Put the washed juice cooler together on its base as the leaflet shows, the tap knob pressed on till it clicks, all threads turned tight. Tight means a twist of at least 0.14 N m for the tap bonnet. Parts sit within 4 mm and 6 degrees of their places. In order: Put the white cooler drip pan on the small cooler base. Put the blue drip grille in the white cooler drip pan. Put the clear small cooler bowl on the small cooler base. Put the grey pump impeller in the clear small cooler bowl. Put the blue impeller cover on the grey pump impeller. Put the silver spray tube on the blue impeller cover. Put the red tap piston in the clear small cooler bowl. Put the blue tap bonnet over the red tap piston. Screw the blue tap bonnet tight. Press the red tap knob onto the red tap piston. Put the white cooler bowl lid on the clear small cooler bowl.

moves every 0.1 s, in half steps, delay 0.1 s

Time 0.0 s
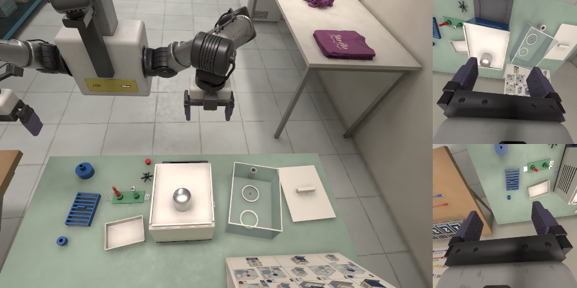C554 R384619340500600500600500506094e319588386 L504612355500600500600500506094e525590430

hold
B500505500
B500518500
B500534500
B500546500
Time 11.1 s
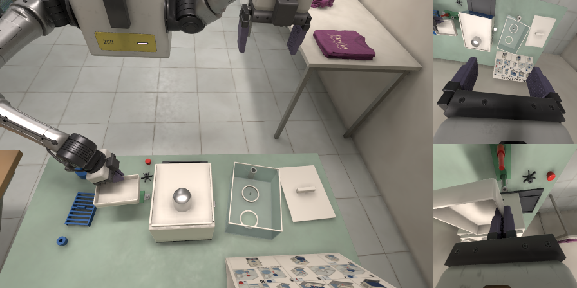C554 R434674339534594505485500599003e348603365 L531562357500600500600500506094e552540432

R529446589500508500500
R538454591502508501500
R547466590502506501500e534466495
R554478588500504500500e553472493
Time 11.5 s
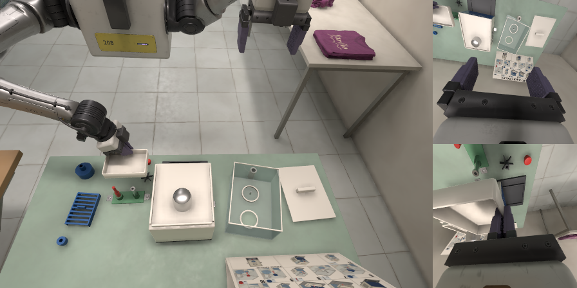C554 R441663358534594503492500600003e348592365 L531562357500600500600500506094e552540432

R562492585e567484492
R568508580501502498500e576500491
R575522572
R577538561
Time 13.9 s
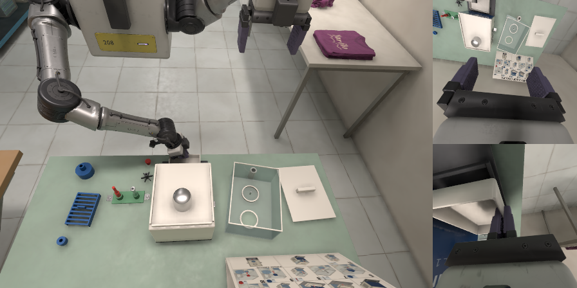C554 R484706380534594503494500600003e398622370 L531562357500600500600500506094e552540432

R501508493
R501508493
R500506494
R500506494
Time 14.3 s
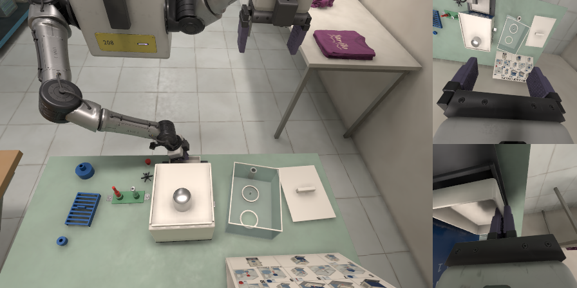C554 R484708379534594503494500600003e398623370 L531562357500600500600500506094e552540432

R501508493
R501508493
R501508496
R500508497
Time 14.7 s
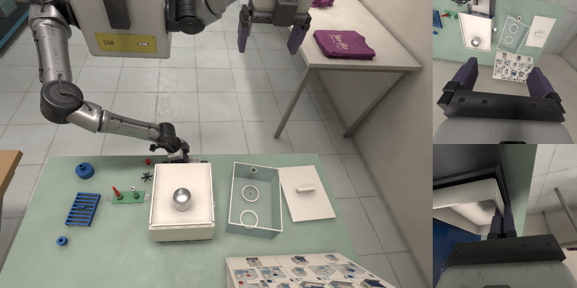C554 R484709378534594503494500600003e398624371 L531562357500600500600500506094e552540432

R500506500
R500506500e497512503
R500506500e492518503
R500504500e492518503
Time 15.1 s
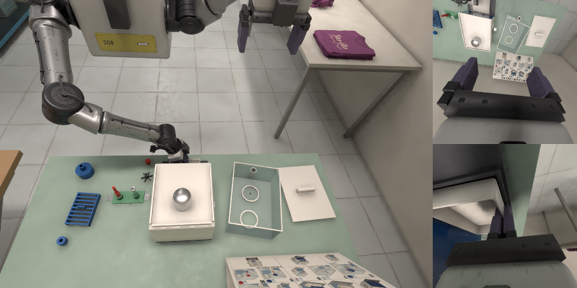C554 R484711378534594503494500600003e398626371 L531562357500600500600500506094e552540432

R500504500e495514503
R498504499e499508502
R498504499e497502500
R500504500e502504501
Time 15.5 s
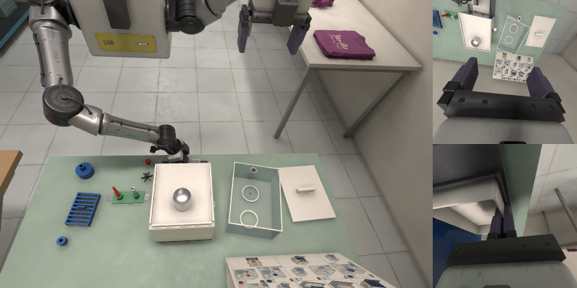C554 R484712378534594503494500600003e396629372 L531562357500600500600500506094e552540432

R500504500
hold
hold
R500500500500500500500
hold
hold
hold
R500500500500500500533
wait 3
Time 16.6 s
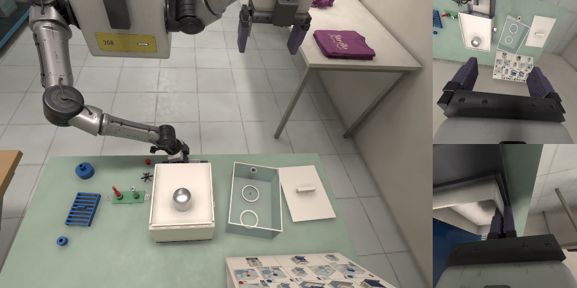C554 R484712378534594502494500600003e396630372 L531562357500600500600500506094e552540432

hold
hold
hold
hold
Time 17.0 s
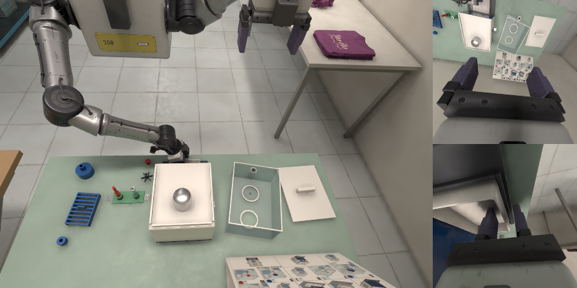C554 R484712378534594502494500600036e396630372 L531562357500600500600500506094e552540432

R497492500
R490472499
R477450496
R461432493499500502500
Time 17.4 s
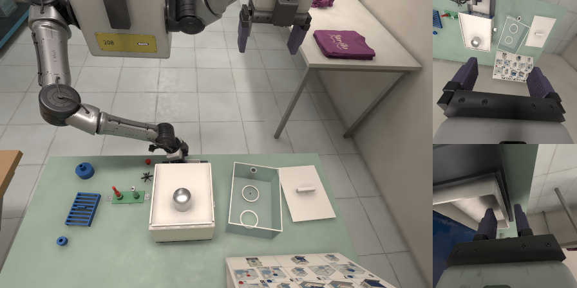C554 R482708378534594502494500600036e395628371 L531562357500600500600500506094e552540432

R444428489500500503500e444436470
R428432483500502503500
R416442472500502503500
R411450466502502504500
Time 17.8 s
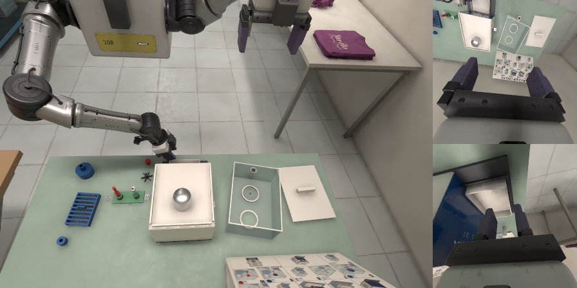C554 R469693374533594501495501600036e383616365 L531562357500600500600500506094e552540432

R409456462502502504500
R409460456500502506500e415452495
R408464450500504506500e418454501
R408468447500504506500e418462506
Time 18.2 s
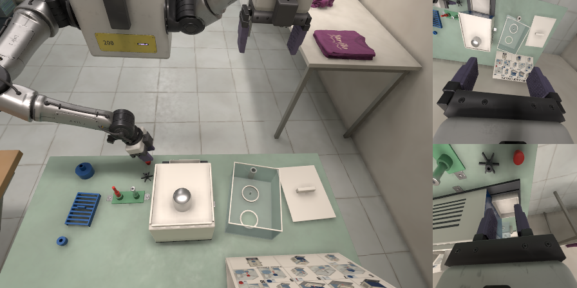C554 R450684366530595501497500600036e364606363 L531562357500600500600500506094e552540432

R409472446e416470512
R411476444502504504500e422476514
R412480440500504506500e429480518
R410484439500504506500e436484519
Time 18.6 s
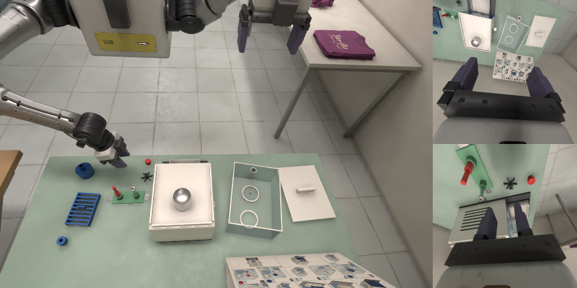C554 R430678354527596500499500600036e346599365 L531562357500600500600500506094e552540432

R410488439499504504500
R412496437499504504500
R413504436
R416516436500502506500e462508517
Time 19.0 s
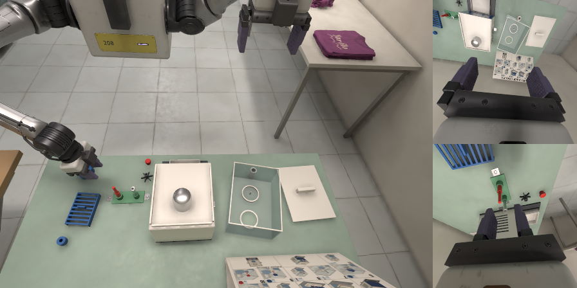C554 R410676340524597499502500600036e333597370 L531562357500600500600500506094e552540432

R419528438e473514513
R426544442500502503500e486524507
R441560452500504503500e493540505
R466564469e506542500
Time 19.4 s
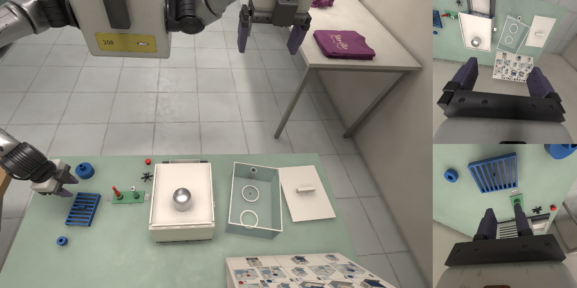C554 R393683327522598500503499600036e326601372 L531562357500600500600500506094e552540432

R489558485e514534496
R501538493499500502500
R504522498
R503508500
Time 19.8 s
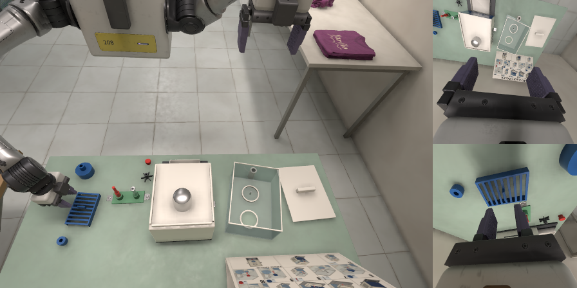C554 R391694324521598500504500600036e328608372 L531562357500600500600500506094e552540432

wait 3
R500500500
hold
hold
R503516500
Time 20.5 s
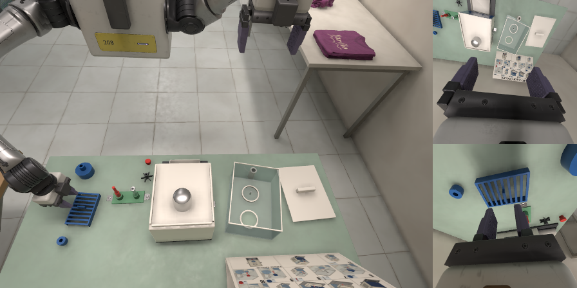C554 R391694324521598499504500600036e329609372 L531562357500600500600500506094e552540432

R507532501
R510546501
R511550499
R511550499
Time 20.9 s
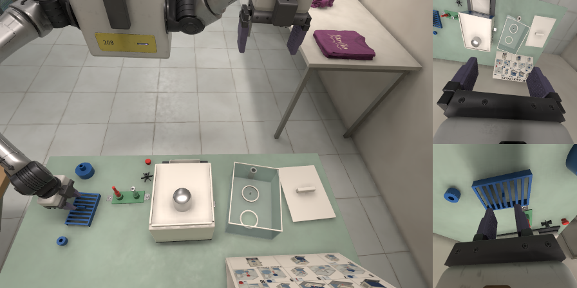C554 R392700324521598499504500600036e331613371 L531562357500600500600500506094e552540432

R511544499
R506532500
R504520501
R501508498
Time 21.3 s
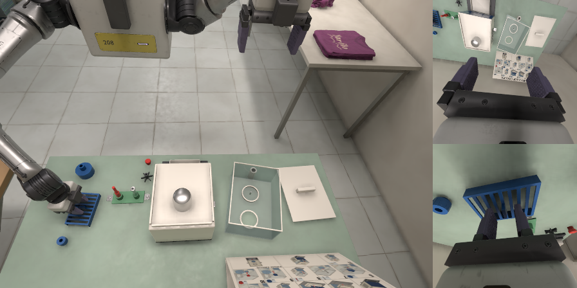C554 R394710324521598500504500600036e335620371 L531562357500600500600500506094e552540432

R500504500
R500502500
hold
hold
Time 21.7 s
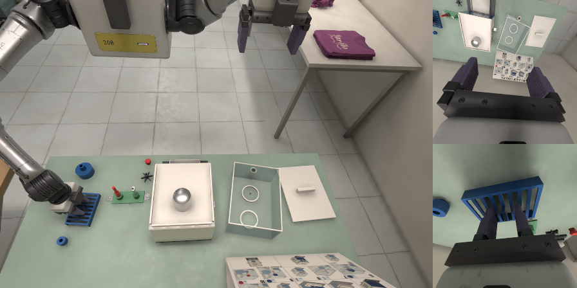C554 R395711324521598499504500600036e336621371 L531562357500600500600500506094e552540432

hold
R500500500500500500465
hold
hold
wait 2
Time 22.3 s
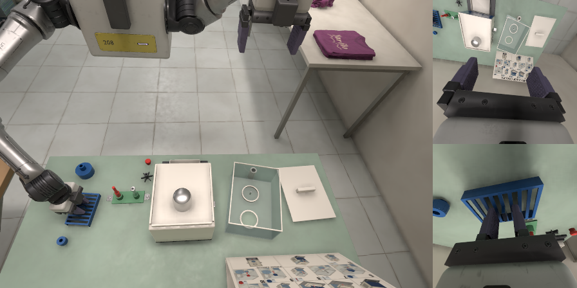C554 R395711324521598499504500600024e336621371 L531562357500600500600500506094e552540432

hold
hold
hold
R500486500500502500500e497484497
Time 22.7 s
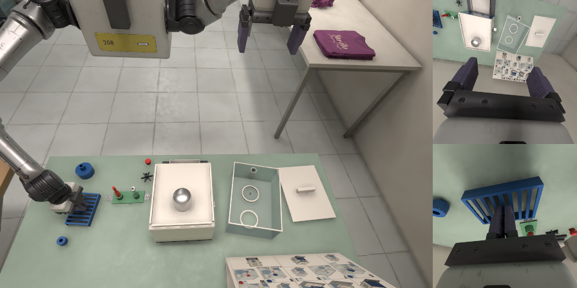C554 R395711324521598499504500600005e336621371 L531562357500600500600500506094e552540432

R500462503500504500500e491466495
R506442518500508500500
R515432541500516500500
R528436566500524500500
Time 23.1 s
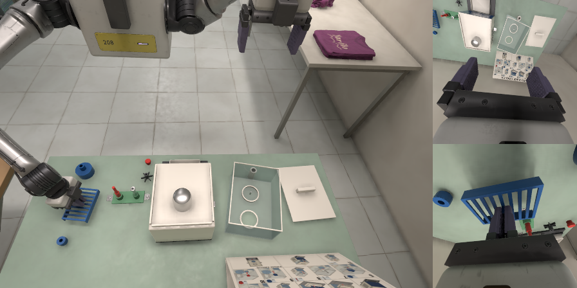C554 R396702326520598498509500600005e334614371 L531562357500600500600500506094e552540432

R537446582500530500500
R546456587500534500500
R556464588501538498500e515472492
R563474586503540500500
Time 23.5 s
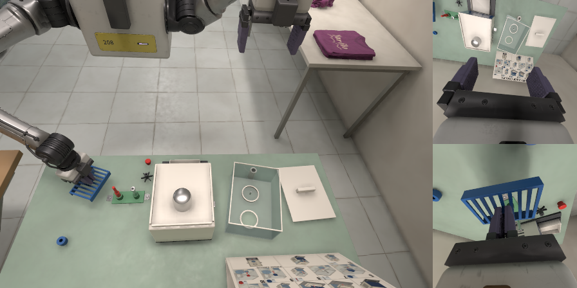C554 R404691344519598492532501595005e329604371 L531562357500600500600500506094e552540432

R570478581502542501500
R578482575500544500500
R585486567501546498500
R590488558501546498500e585524478
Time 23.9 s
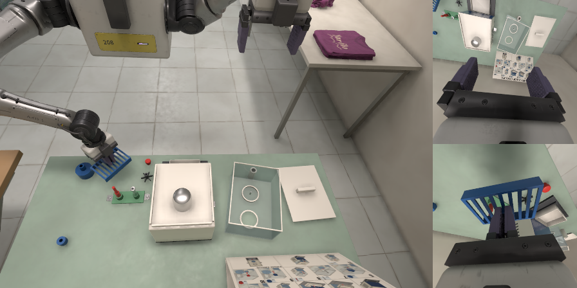C554 R420686361516598487560501580005e338603368 L531562357500600500600500506094e552540432

R595490552500546500500e596526480
R598492545500546500500e605528485
R602496538500546500500e610530492
R604500529498544499500e613530500
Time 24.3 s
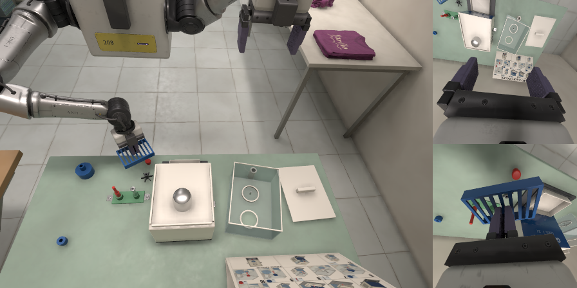C554 R440684371511598483584500554005e358609364 L531562357500600500600500506094e552540432

R608502522498542499500e613528507
R609504512500538500500e613528515
R607508502500536500500e605526522
R604516492500532497500e602528529
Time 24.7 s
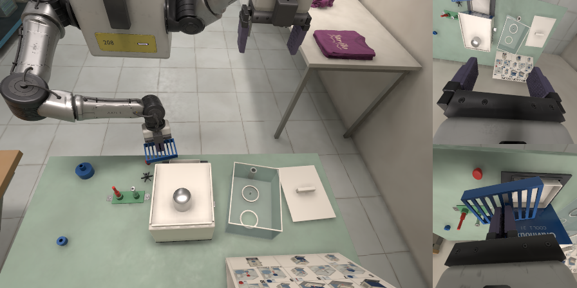C554 R464685375505598480596501527005e383615365 L531562357500600500600500506094e552540432

R599526482500528497500e596530535
R579536476498520499500
R549546471498512499500
R522546474500506500500
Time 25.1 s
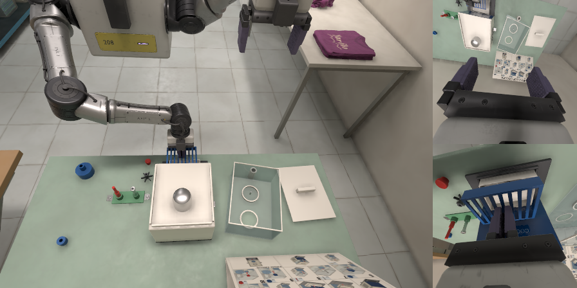C554 R483691372501598479600500508005e403622372 L531562357500600500600500506094e552540432

R504532483
R498516490
hold
R500502497
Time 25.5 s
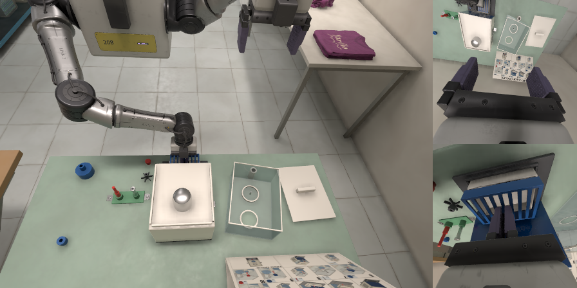C554 R485697369501598480600500506005e407626375 L531562357500600500600500506094e552540432

hold
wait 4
R498502499
R500506494
R501508493
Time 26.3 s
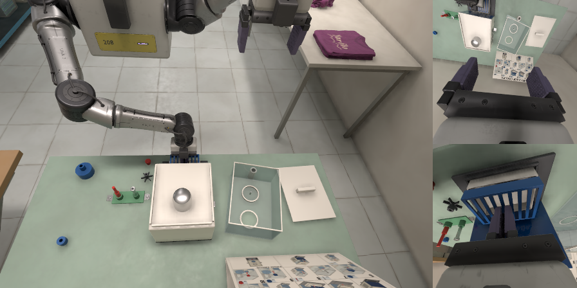C554 R485698368501598480600500506005e407627375 L531562357500600500600500506094e552540432

R501508493
R500508494
R500508494
R500508494
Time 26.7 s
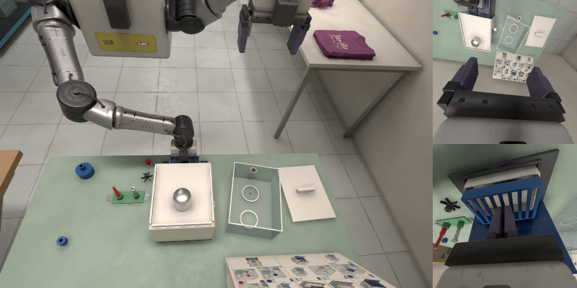C554 R485699367501598480600500506005e407628376 L531562357500600500600500506094e552540432

R500506497
R500504500
R500504500
R500506500
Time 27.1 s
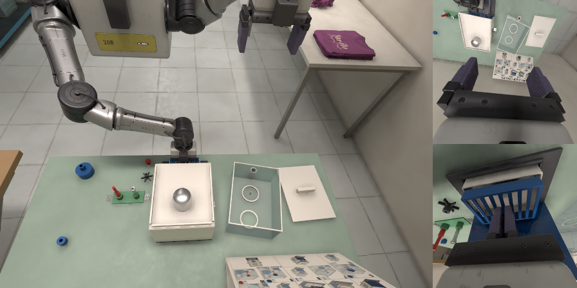C554 R485701366501598480600500506005e407628376 L531562357500600500600500506094e552540432

R502506501
R502506501
R501508498
R500508497
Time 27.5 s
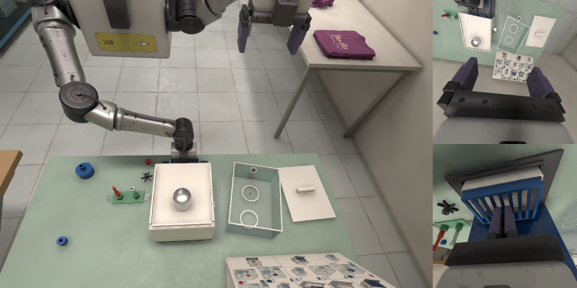C554 R485702366501598480600500506005e407629377 L531562357500600500600500506094e552540432

R500508500
R499510502
R500510500
R500510500
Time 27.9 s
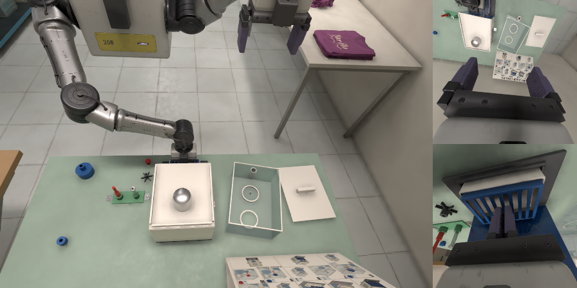C554 R485704366501598480600500506005e408631377 L531562357500600500600500506094e552540432

R500510500
R500510500
R500510500
R500508500
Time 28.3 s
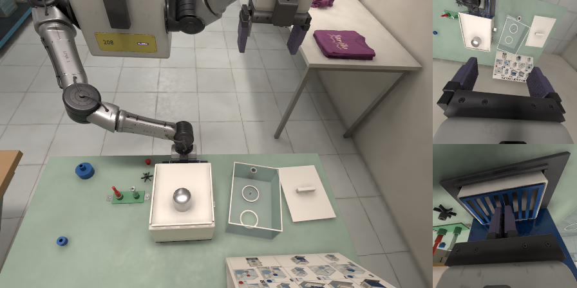C554 R485706366501598480600500506005e408632378 L531562357500600500600500506094e552540432

R500506500
R500504500
hold
hold
R500504500500500500529 L500500500500500500460
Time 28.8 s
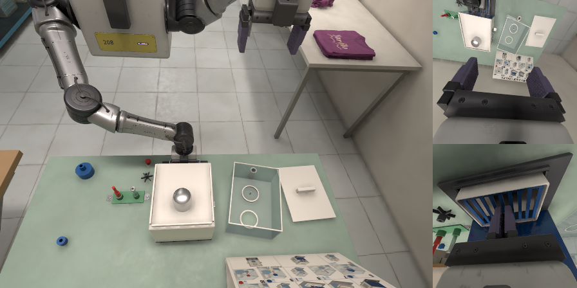C554 R485708366501598479600500506005e408633378 L531562357500600500600500506094e552540432

L500500500500500500460
L500500500500500500460
hold
L500500500500500500460
L500500500500500500460
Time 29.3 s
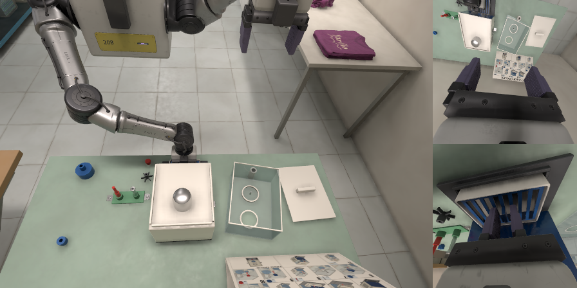C554 R485708366501598479600500506026e408633379 L531562357500600500600500506081e552540432

L500500500500500500464
hold
hold
hold
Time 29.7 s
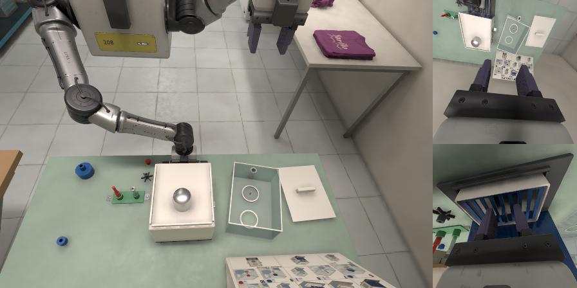C554 R485708366501598479600500506034e408633379 L531562357500600500600500506045e552540432

hold
hold
R497486503e499486492 L500514500e508514497
R499464507e495472485 L500538497e523536488
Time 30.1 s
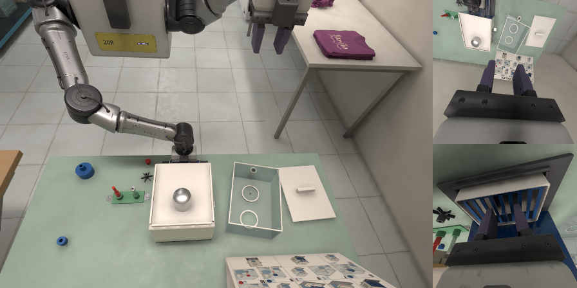C554 R485708366501598479600500506034e408633379 L531562357500600500600500506036e552540432

R492444512500502500500e486466480 L499568492e536554486
R481432516500504500500e475460474 L502592489497502500500
R462432517500508500500 L502606486497504500500
R435436518500514500500 L502610486496504499500e532558493
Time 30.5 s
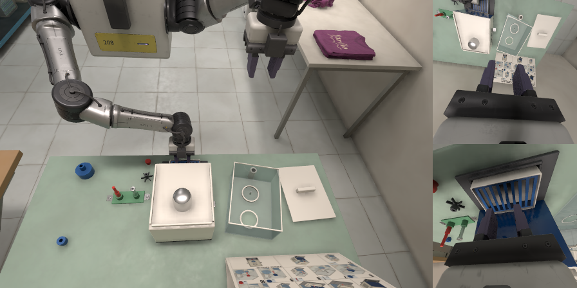C554 R482695369501598479600500504034e405626374 L531578355500600498600500505036e558549430

R412446517502518501500 L500612484494506500500e533564492
R400460515502520501500 L500614484492506501500e531568492
R396474514502522501500 L502614486492506501500e526566494
R393484511500522500500 L500612487492508501500e520556496
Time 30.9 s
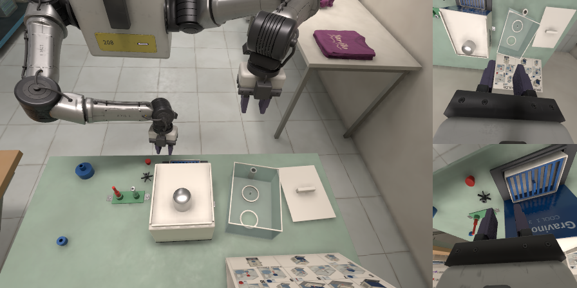C554 R463685372499598479600500491034e389619367 L532603351500600494600500501036e565563428

R392490510500522500500 L502610486492508501500e514544496
R390496508502522501500 L500612484492508501500e512550492
R391498507500520503500 L499612486492508501500e514556493
R394498507500516503500 L500614487492508501500e508550488
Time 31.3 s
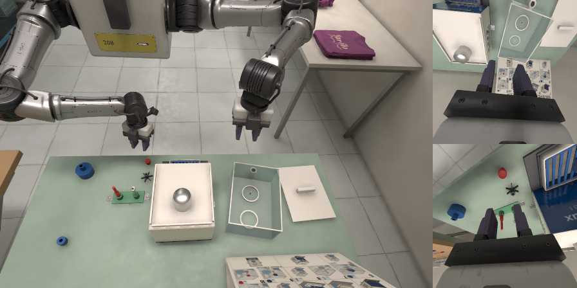C554 R440682375495598480597499475034e368616364 L532627348499599488600500495036e568574427

R407496507502514501500 L500612487492506501500
R427498506502510501500 L500612484492506501500
R454500505500506500500 L499612483494506500500
R480500502 L499610483494506500500e494552474
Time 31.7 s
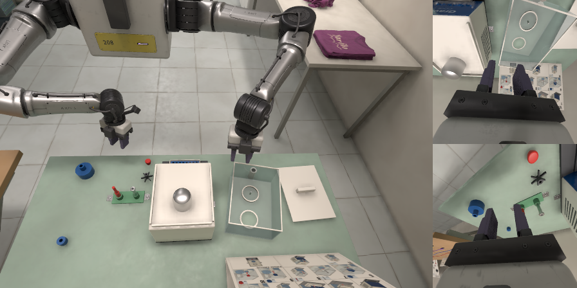C554 R422682376493598480594500467034e350615366 L531652345498598482599500490036e569584423

L499600483494504500500e492548475
L500588484e490536475
L500564487e488522477
L499536492e492510485
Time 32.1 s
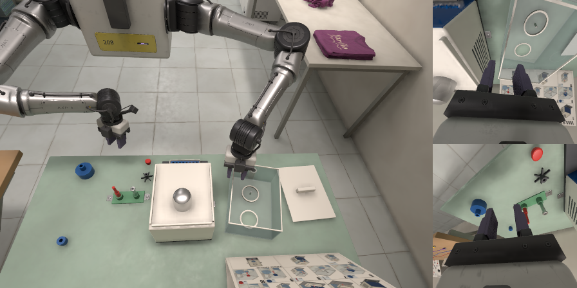C554 R421682376493598480594500466034e347615366 L531673342497598480599500487036e567594417

L498514496
L501506498
hold
L500500500
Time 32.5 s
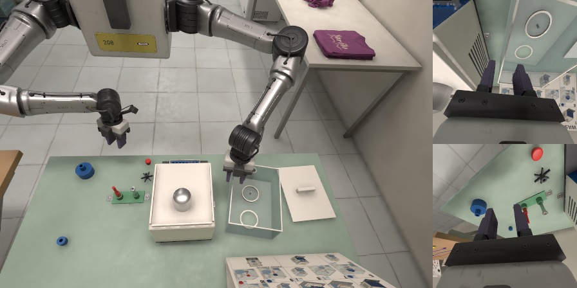C554 R421682376493598480594500466034e347615366 L531676341497598480599500488036e566595415

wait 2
L498520496
L497540492
L496554489500502500500
L498556487
